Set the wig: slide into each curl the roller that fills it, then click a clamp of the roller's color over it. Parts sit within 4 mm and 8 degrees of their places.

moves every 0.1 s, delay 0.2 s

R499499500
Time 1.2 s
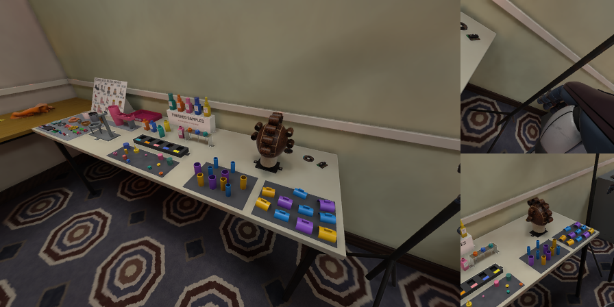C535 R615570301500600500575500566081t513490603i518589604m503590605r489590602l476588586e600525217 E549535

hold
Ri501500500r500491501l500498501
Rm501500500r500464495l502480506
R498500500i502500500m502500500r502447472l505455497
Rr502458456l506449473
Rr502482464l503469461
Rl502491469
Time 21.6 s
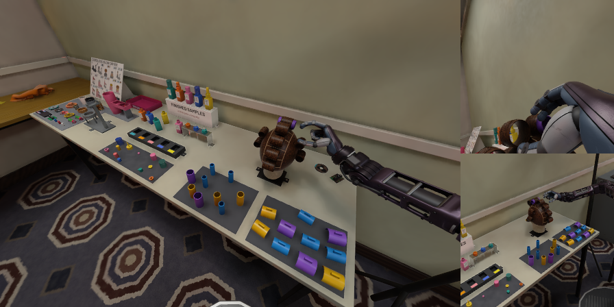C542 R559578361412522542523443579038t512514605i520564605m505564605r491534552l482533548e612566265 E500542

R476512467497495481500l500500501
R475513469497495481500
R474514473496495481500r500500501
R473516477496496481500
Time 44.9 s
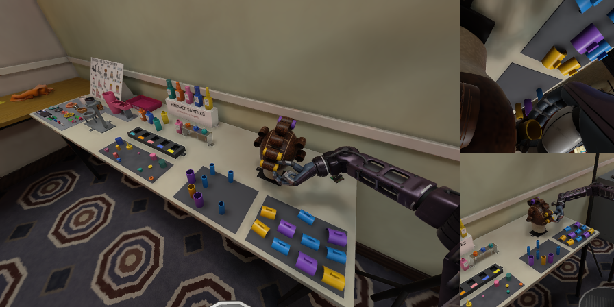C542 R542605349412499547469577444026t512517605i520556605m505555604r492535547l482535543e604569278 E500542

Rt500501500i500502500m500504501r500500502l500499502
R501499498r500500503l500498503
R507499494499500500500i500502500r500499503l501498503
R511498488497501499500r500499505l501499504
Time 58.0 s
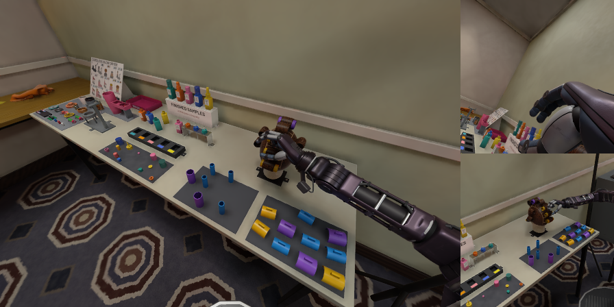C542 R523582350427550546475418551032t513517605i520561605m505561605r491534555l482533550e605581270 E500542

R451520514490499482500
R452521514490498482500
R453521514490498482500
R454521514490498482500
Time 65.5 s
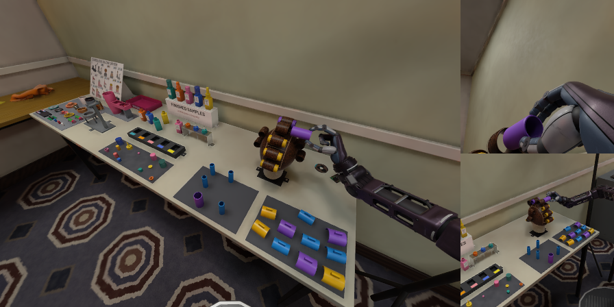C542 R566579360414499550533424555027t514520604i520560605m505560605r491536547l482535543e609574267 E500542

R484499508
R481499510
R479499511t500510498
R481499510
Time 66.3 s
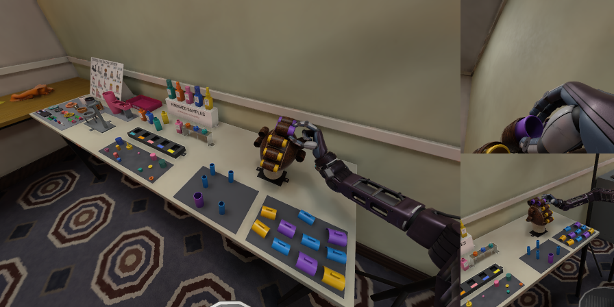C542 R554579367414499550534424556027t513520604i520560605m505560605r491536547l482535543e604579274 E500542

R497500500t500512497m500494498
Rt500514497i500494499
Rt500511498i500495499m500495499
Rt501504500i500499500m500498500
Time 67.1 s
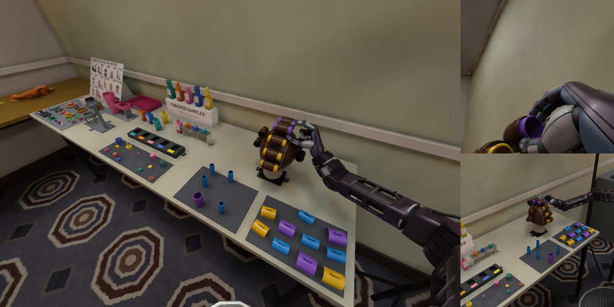C542 R553579368414498551534424555029t513519605i520560605m505560605r491536547l482535543e603579275 E500542

Rm500505501
Ri500499500m500505501
R499499499m500505502
R506499494500500499500t500499499m500500501r500500501l500500501
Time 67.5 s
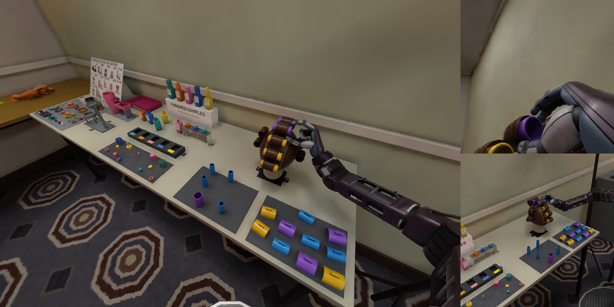C542 R553579368414498551534424555036t513515605i520564605m505563604r491536547l482535543e603579275 E500542

R512498486500499497500i500501500m500499500r501497503l501498502
R506495473498497492500r500499504l501498504
R495492463497496486500r500499503l500499502
R482493462496495482500r500500505l500500505
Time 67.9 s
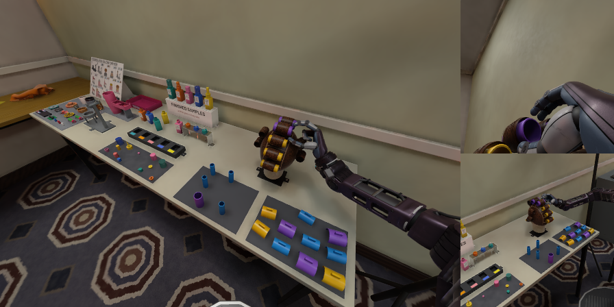C542 R555579365414500550532423556037t513515604i520563605m505565606r491535548l482534544e605578272 E500542

R473496468495494481500
R468501475495494482500r500500504
R465504480495494482500
R462507484495494481500
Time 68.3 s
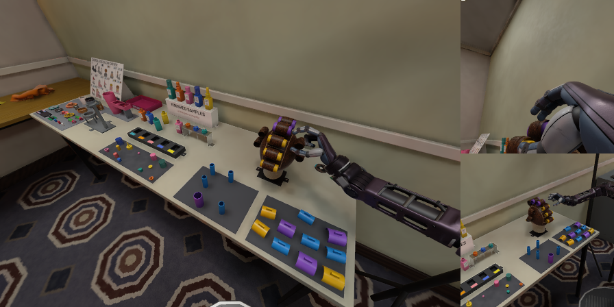C542 R549577351413523544511422562038t513514604i520564605m505565605r492534554l482533549e612569262 E500542

R461509487495494481500
R460513490495495482500
R459515493494495482500
R458516495494495481500
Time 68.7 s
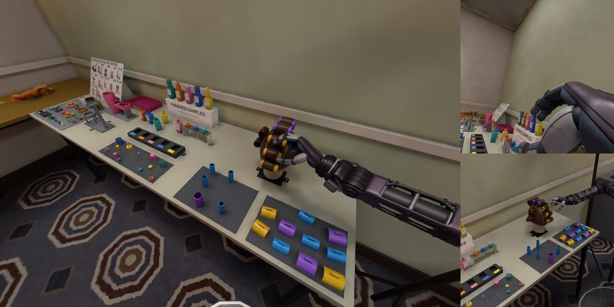C542 R535581344419548534486427567038t513514604i520564605m505565605r492534556l482533550e613567262 E500542

R458517497494495481500
R458519498494495482500
R458519499494495482500
R458520499494496481500
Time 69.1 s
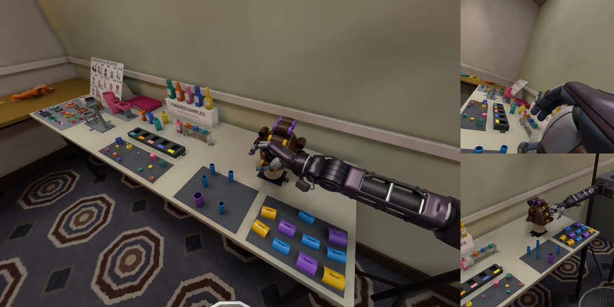C542 R519588342433570524463440571038t513514604i520564605m505565605r492534556l482533550e608568273 E500542

R457521499495496481500
R458521498495497481500
R458521497495497481500
R458521497495497481500
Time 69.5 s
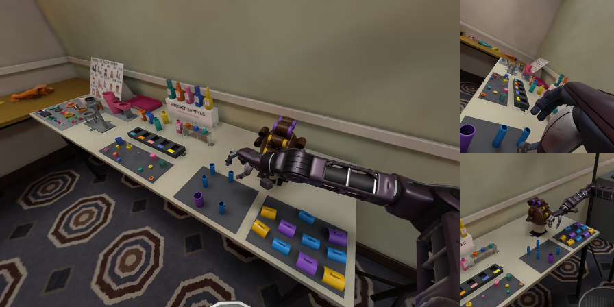C542 R502598341452587514445458572038t513514604i520564605m505565605r492534556l482533550e596569289 E500542

R457523496495497481500
R458524495496498482500
R460525494496499482500
R467524494497499485500
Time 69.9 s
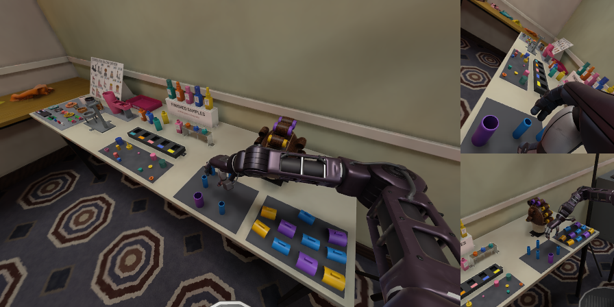C542 R484609340480598504432483572038t513514604i520564605m505565605r492534556l482533550e571568306 E500542

R476522495498499489500
R487517497
R496511498500500498500
R500505499
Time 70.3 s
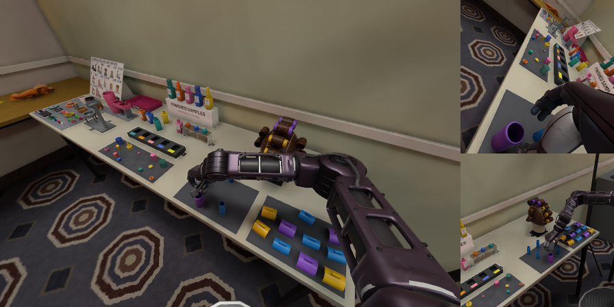C542 R472619338500600500430500571038t513514604i520564605m505565605r492534556l482533550e556570310 E500542

R500502499
hold
hold
R499507499t500498500i500502500m500502500
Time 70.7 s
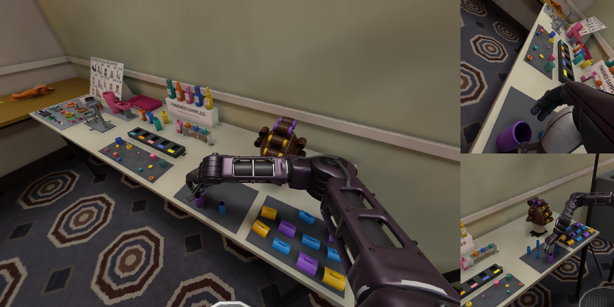C542 R472621338500600500430500571038t513514604i520564605m505565605r492534556l482533550e555571310 E500542

R499514499500499500500
R499516499
R499513499
R499508499
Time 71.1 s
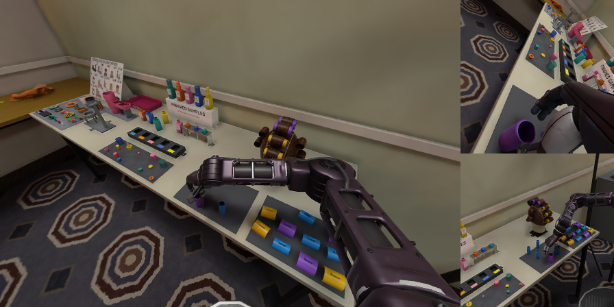C542 R472624338500600500430500571040t513513604i520566605m505566605r492534556l482533550e555573310 E500542

hold
hold
hold
Rt500505500i500495500m500495500
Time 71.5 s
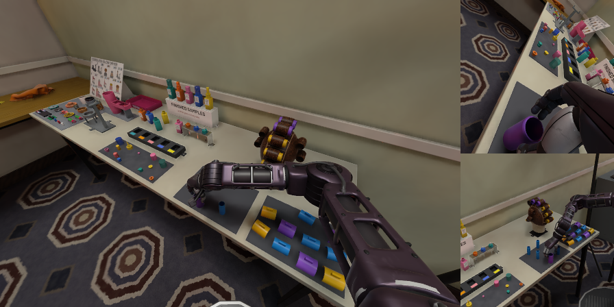C542 R472627338500600500429500571041t513512604i520566605m505566605r492534556l482533550e555575309 E500542

hold
Rm500495500
Rt500504500i500496500m500495500
Ri500496500m500495500
Rt500500501i500496500m500495500
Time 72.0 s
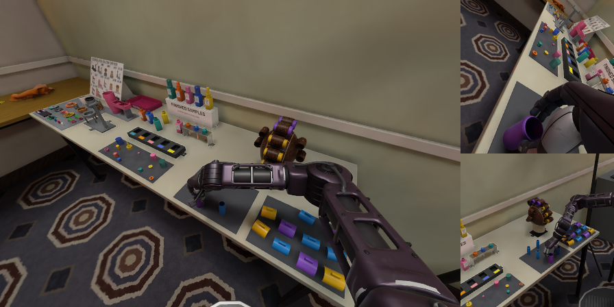C542 R472627338500600500429500571031t513517604i520561605m505560605r492534556l482533550e555575309 E500542

Rt500501500i500499500m500499499
Rt500508499i500498500m500497499r500500499l500500499
Rt501515497i500496499m500495498r500500497l500500498
Rt501516497i499494499m500494498l501500498
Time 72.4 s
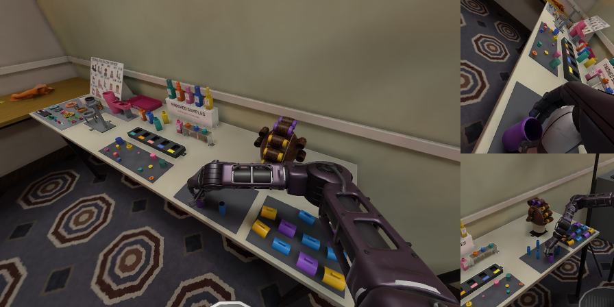C542 R472627338500600500429500571029t513516605i520558605m505558605r492534556l482533550e555575309 E500542

R499494499t501516496i499492498m499491497r500500498l501500498
R499485499r500500498l501500498
R505473502500502504500r500500498e511484502
R515462507499505510500r500500498l500500498
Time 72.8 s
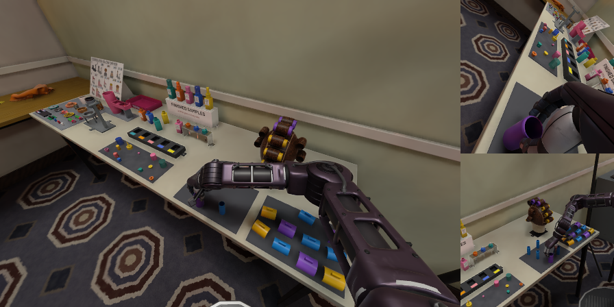C542 R472626338500600500429500571027t513519604i520559605m505558605r492534553l482533547e555574309 E500542

R524458512498507514500
R529460514497508517500i499492498r500500498l500500498
R531463515497508518500
R532465514497508518500t501513497i499493498m501492498r500501498l500501498
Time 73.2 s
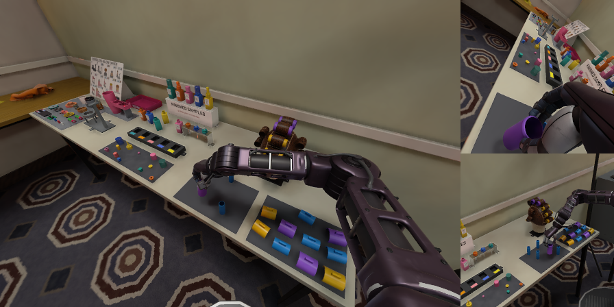C542 R479611341485599498435492576026t513519604i520558605m505558605r492534550l482533545e564568309 E500542

R532467514497508517500t500512497m501493498
R533468514497509517500t500511498i499494499m500494499
R534469513497509517500i499495499m500494498r500501499l500501499
R536469512498509517500e530495478
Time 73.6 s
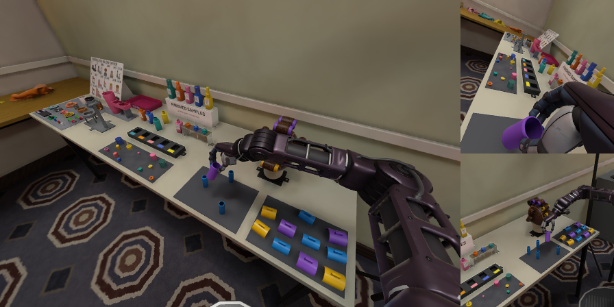C542 R491596348460592498449480583027t513519604i520558605m506558605r492534548l482534543e580567302 E500542

R537470512498509517500e530494476
R538470511498510517500
R539471511498510517500
R541472511498510517500t501513497i499494499r499501499
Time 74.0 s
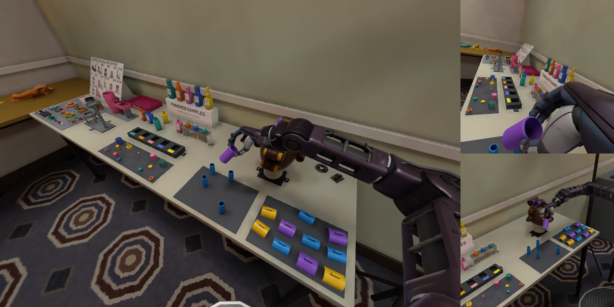C542 R506583353439579501466472590027t512518605i520558605m506558606r492535547l482535543e593565293 E500542

R542473510498510516500
R543475509498511516500
R545476510498511516500t501514497m499493498
R547479510498511516500
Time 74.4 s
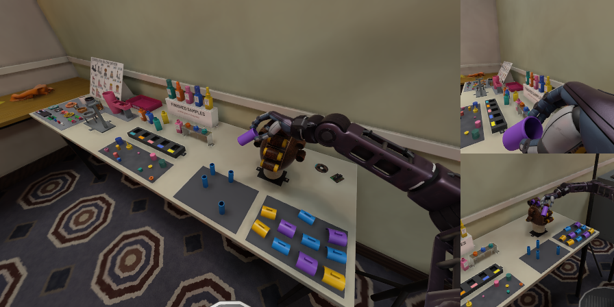C542 R523571358422562510487469594027t513519604i519558605m506558606r491536547l482535542e602564283 E500542

R549482509498511516500
R551486509497511516500i500493498
R552491510497511516500t502515496
R552496511497511516500
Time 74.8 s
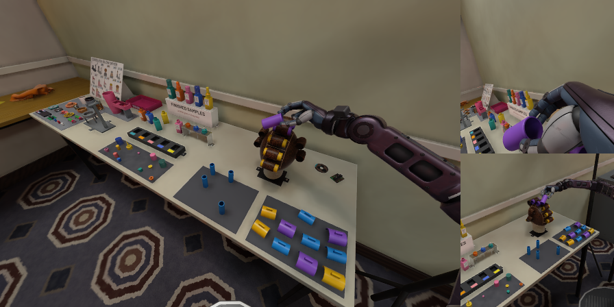C542 R544562363412543521509472596027t513519604i519558605m505558606r491536547l482535542e608564274 E500542

R552504511497511515500
R551511511496511515500t501515496i499492498m500492497e502512490
R547521513496511515500t500513497i499493499e498518494
R541530515497510515500t500515496i498492498e493525500
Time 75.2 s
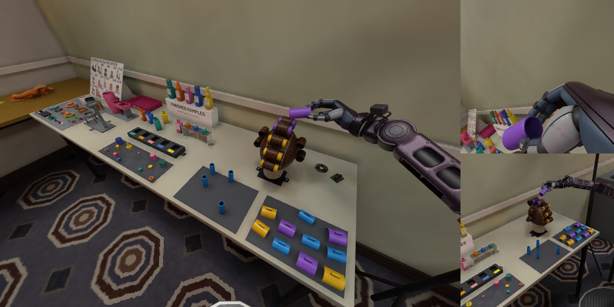C542 R566561368409524534530481594026t514519604i520558605m505558606r491536547l482535542e610568267 E500542

R529539517497509514500t500514497i498493499m500493498e487533506
R514544518497508513500t500515496i499492498e481538510
R501542517498507510500m500492497e479535512
R493535515498505507500
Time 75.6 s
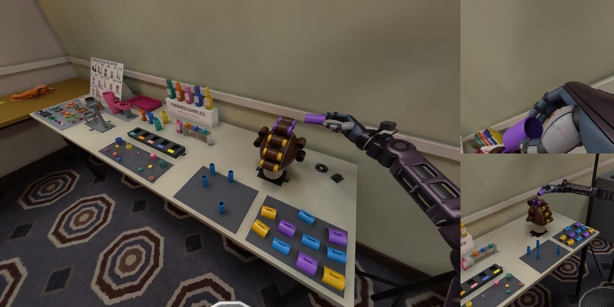C542 R582576376411506546546495589026t513519604i520558606m505558606r491536547l482535542e606582268 E500542

R490521511499503504500
R489510507t501511498i499495499m501495499
R492501503
hold
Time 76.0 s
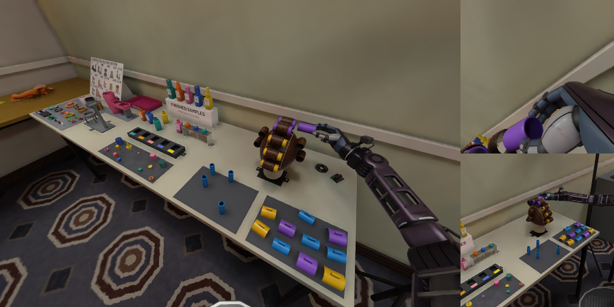C542 R579587381414500550550500586026t513519604i520558605m505558605r491536547l482535542e599590272 E500542

Rm500494498
hold
hold
hold
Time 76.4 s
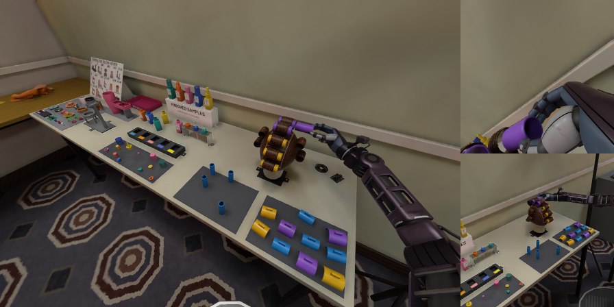C542 R579587381414500550550500586027t513518604i520558605m506558606r491536547l482535542e599590272 E500542

hold
hold
R498499499
Rt501513497i499494498
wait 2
R497499501
R494499503
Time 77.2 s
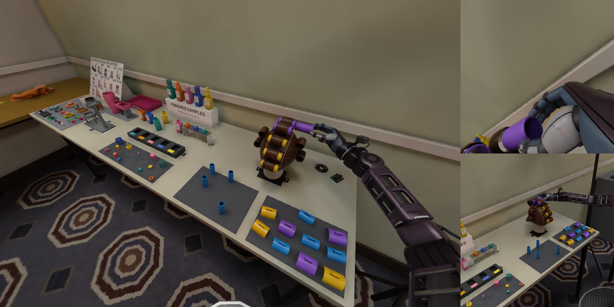C542 R578587381414500550550500586027t513519604i520558605m506558606r491536547l482535542e599590272 E500542

R490499505
R488499506
R485499508
R482499509
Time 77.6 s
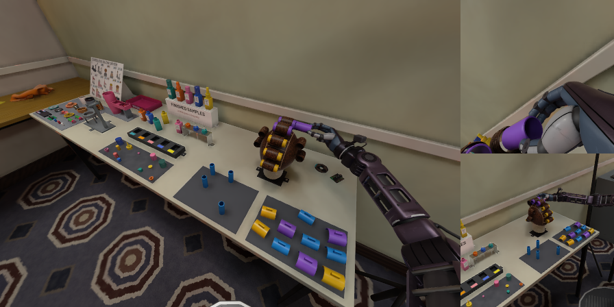C542 R576587382414500550550500586027t513519604i520558605m506558606r491536547l482535542e598590274 E500542

R480499510
R481499509500500500500
R484499507
R489499505
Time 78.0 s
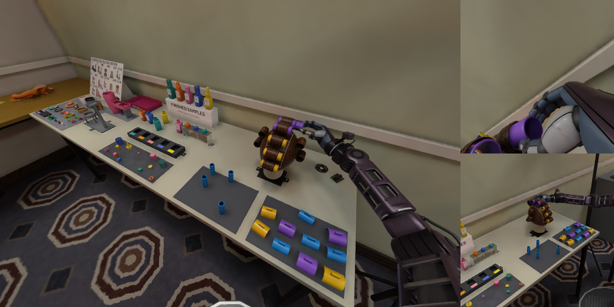C542 R570587386414500550550500586027t513519604i520558605m506558606r491536547l482535542e596590277 E500542

R494499503
Rt502514497m499494498
R496499500t502516496i499493499
Rt501517496
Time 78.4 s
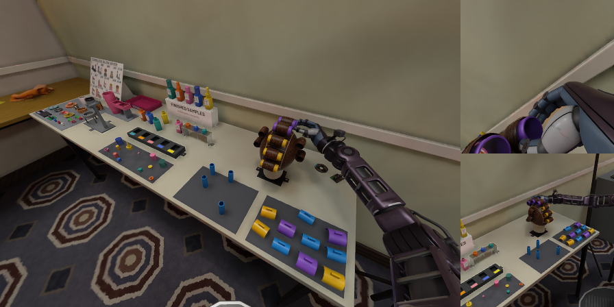C542 R565586389414500550550500586027t513518604i520558605m506557605r491536547l482535542e594590280 E500542

Rt500513497i499495499m500495499
Rt500504500i500498500m500498500
Rt500499500i500501500m500501500
Rt500497500i500503500m500503500
